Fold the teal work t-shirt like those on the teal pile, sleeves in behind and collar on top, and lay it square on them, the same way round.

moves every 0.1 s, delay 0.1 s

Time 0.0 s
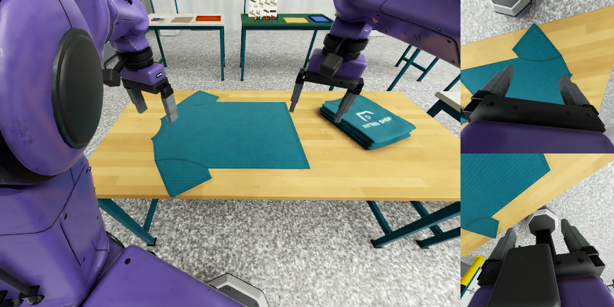C549 R553564338500600500592500461094e562519255 L451573348500600500408500539094e473508267 E523548

hold
B503500505
B512500517
B524501535
R499501504 L499502503 B535502552
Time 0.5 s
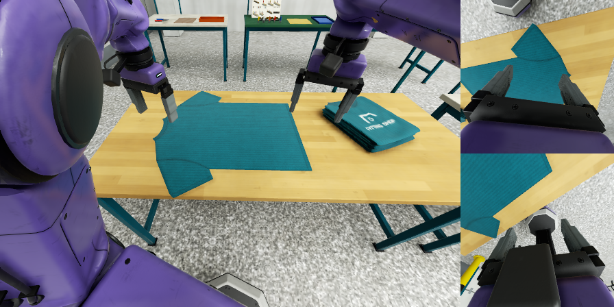C548 R553564338500600500592501461094e562519254 L451572348500600501408500539094e473509267 E523548

B543502564
L498502503 B548503570
B550503574
R499500499 B549503573
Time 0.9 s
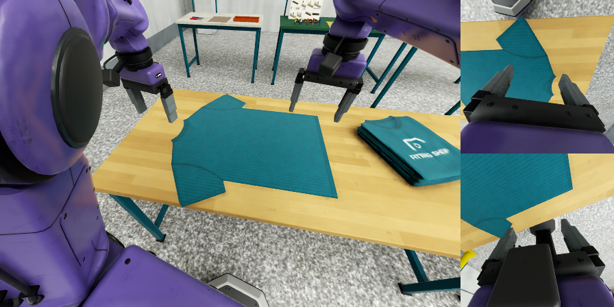C549 R552564338499600500592500461094e561519251 L451573347500600500408500539094e473508265 E523548

B544503564
B535502552
B524501535
R500498496 B512501516
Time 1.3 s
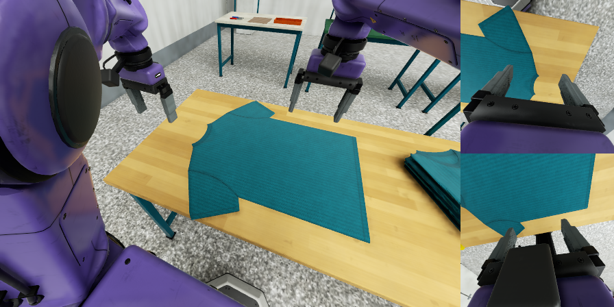C549 R552565337500600499592500461094e561519252 L451573347500600500408500539094e472508265 E523548

L501497496
R502498496 L502498497
hold
hold
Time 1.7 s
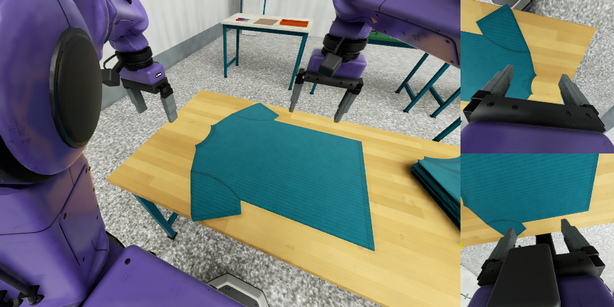C548 R552564338500600500592500461094e562519256 L451572348500600500408500539094e472508267 E523548

hold
hold
hold
B500500500
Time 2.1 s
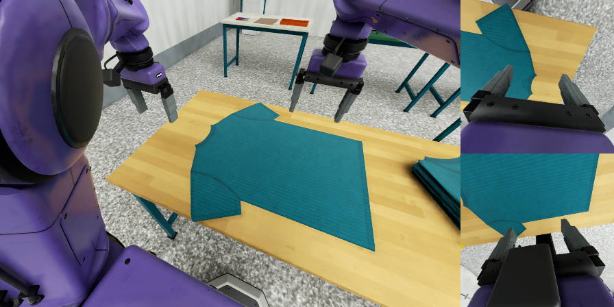C549 R553564338500600500592500461094e562519255 L451573348500600500408500539094e473508267 E523548

R500497500 L500497500
R500492500e500492500 L500492500e500492500
R500484500e500483500 L500484500e500483500
R500475499e500475500 L500475500e500475500
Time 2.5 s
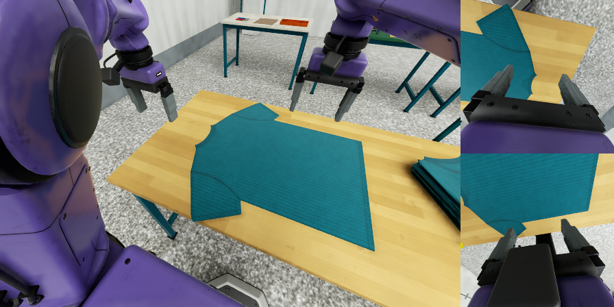C549 R553564338499600500592500461094e562520255 L451572347500600500408500539094e472509267 E523548

R500468499e500473501 L500468499e499472500
R500467500e500473501 L500467500e499472500
R500468500e500473501 L500468500e499472499
R500472501e500473500 L500472500e500472500
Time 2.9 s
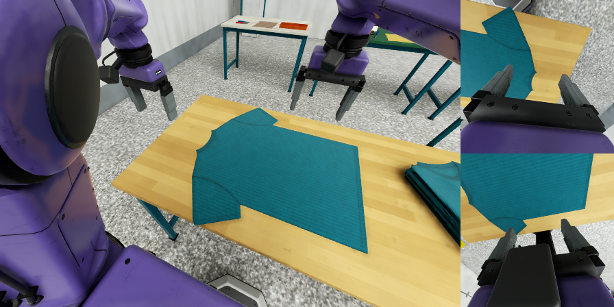C549 R553563338500600500592500461094e562520255 L451571348500600500408500539094e472509267 E523548

R500472500e500472500 L500472500e500472500
R500473500e500472500 L500473500e500472500
R500473500e500472500 L500473500e500472500
R500473500e500472500 L500473500e500472500
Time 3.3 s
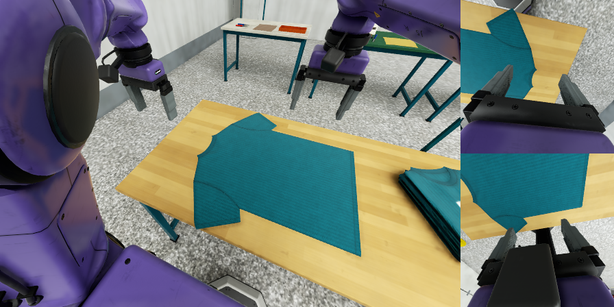C549 R553563338500600500592500461094e562520255 L451571348500600500408500539094e472509267 E523548

R500472500e500472500 L500472500e500472500
R500472500e500472500 L500472500e500472500
R500473500e500472500 L500473500e500472500
R500477500e500471499 L500477500e501473501
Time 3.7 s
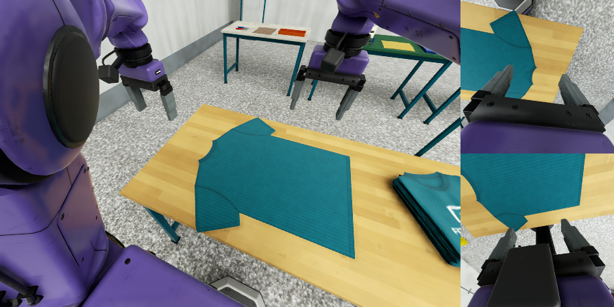C549 R553563338500600500592500461094e562521255 L451571348500600500408500539094e472509267 E523548

R500484500e500476499 L500483500e502478501
R500491500
hold
hold
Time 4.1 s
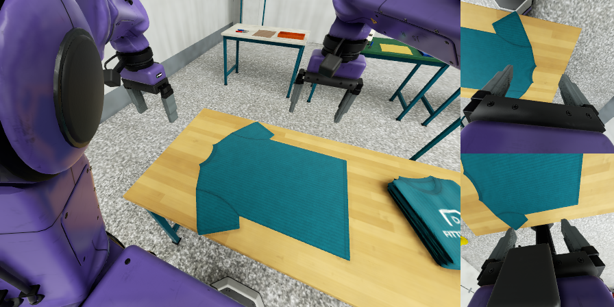C548 R553565338500600500592500461094e562519255 L451573348500600500408500539094e473509267 E523548

hold
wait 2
E488506
E462519
E432534
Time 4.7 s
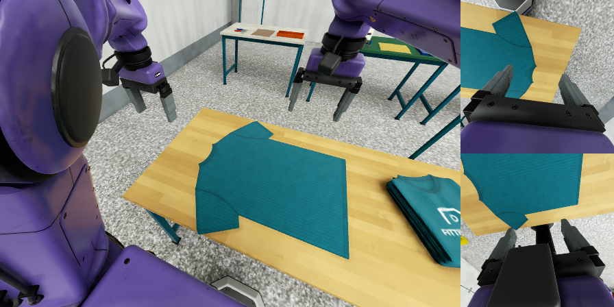C549 R551564339500600500593500462094e561519256 L449572347500600500407500538094e472508267 E522549

E413544
E416542
E441530
hold
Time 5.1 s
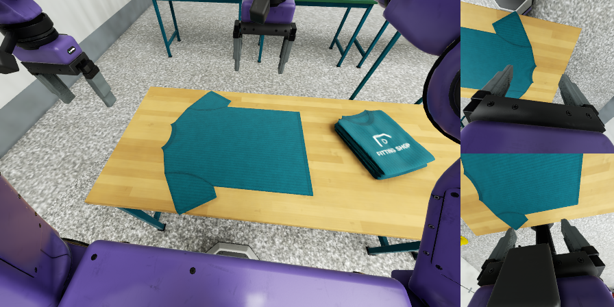C558 R514561351500600500600500493094e550516275 L415569327500600500400500507094e462505258 E504558

hold
hold
hold
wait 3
L501504498498501500500
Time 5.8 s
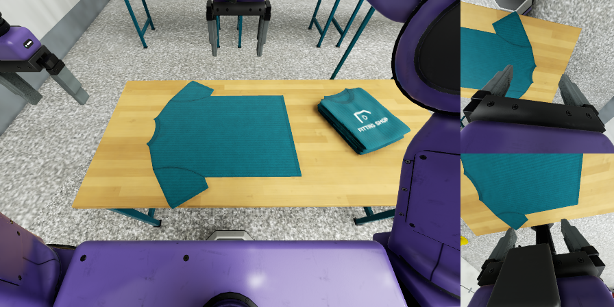C560 R505560352500600500600500500094e547515279 L408569321500600500400500500094e460504255 E500560

L501514496494502500500e494500505
L501529491488504499500e488500511
L502546485481506498500e480501518
R500500500 L503561476474510498500e473503526
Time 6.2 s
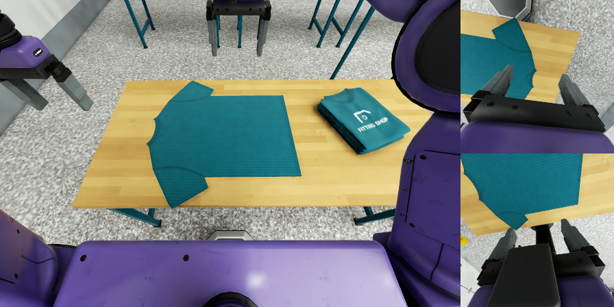C560 R505560352500600500600500500094e546515280 L409574319500600492400501502094e458504257 E500560

L505573467468514497500e466506533
L506579458464520497500e459511539
L509582451461525495500e452517543
L511581445461530494500e446524545
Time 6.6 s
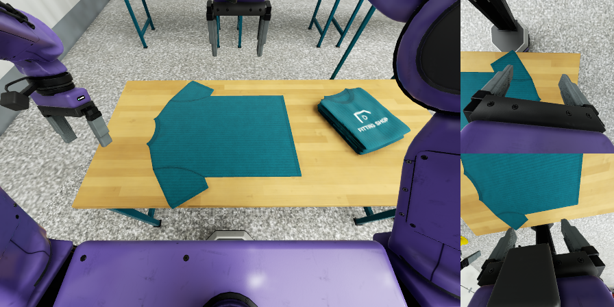C560 R505560352500600500600500500094e547515279 L410598308499590457402507518094e448506266 E500560

L513579442463535491500e442532546
L516575443468540487500e438540543
L519571447474543483500e436549539
L524568454482544479500e434556532
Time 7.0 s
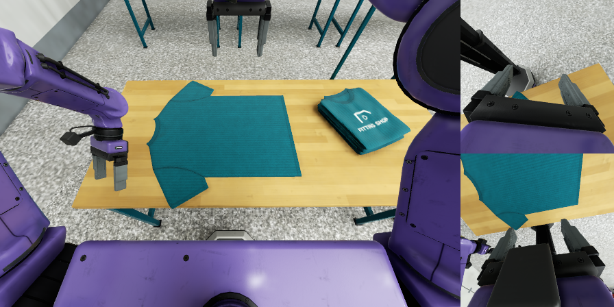C560 R505560352500600500600500500094e547515279 L415624289484566427417531547094e430515281 E500560

L529564463490542475500e434562523
L536561474499539472500e434565513
L542555486508534470500e436566502
L546548497515527469500e440565492
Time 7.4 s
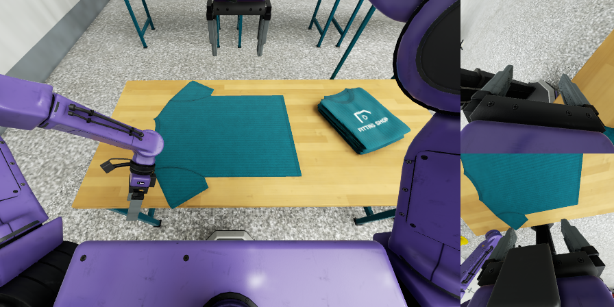C560 R505560352500600500600500500094e547515279 L424645277467564431459556572094e409535291 E500560

L547539508521520470500e444561482
L545530518525514472500e449556474
L539521526528508476500e454552467
L531512532529503480500e461544464
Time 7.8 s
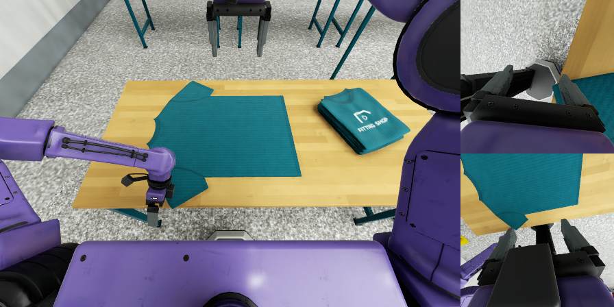C560 R505561352500600500600500500094e547515279 L440658280478586455496545589094e391556287 E500560

L522505535528500484500e467537463
L514499535526498487500e472526464
L507496533523497491500e478521468
L502494527519497493500e483514473
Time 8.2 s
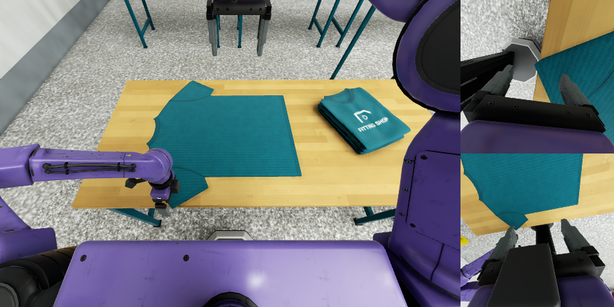C560 R505560352500600500600500500094e547515279 L447659291495599484502516599094e379568276 E500560

L499494521514497496500e489509480
L499495513509498498500e493505487
Re500498500 L499498507
hold
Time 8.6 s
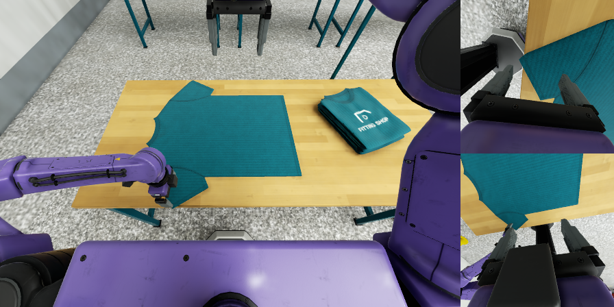C560 R505560352500600500600500500094e547515279 L447657298500600499499501600094e375572269 E500560

hold
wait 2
R500500500
R503503501499499500500
R509510502498497500500
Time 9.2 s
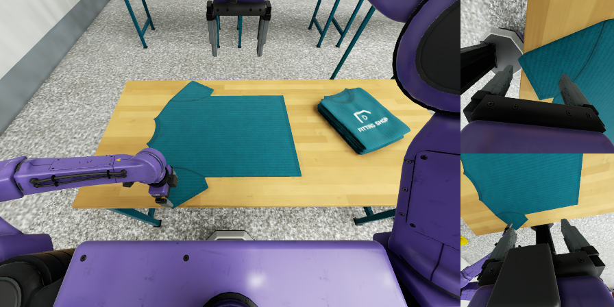C560 R505560352500600500600500500094e547515279 L447658298500600500499500600094e375572268 E500560

R519522504495493499500e515504511
R530537505492488499500e525508517 Le499503497
R540552505489483499500e535514524
R549565503487478500500e544519527
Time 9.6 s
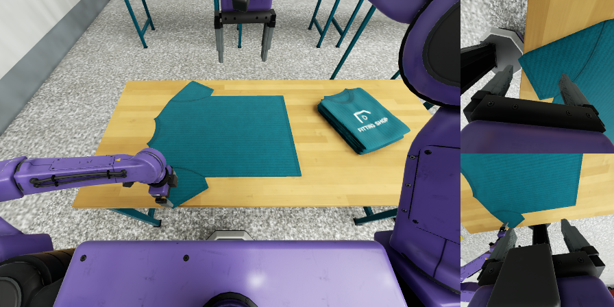C560 R510566353501600495600500507094e551516282 L447658298500600500499500600094e375572269 E500560

R554577498486473501500e552526529
R558585492486468503500e560533529
R559592486487465505500e566541527
R558594480489463507500e570549522
